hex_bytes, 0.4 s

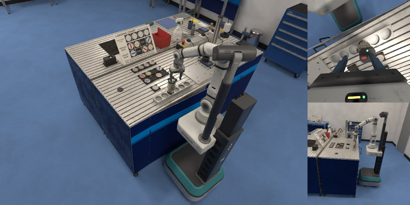R 209 998 1229, -1 100 0, -96 -1 -26, 70. Base. Camera 2071, 2 72 69, 100 -3 0

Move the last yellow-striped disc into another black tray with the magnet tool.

7FE93E8548008008005D9800800800
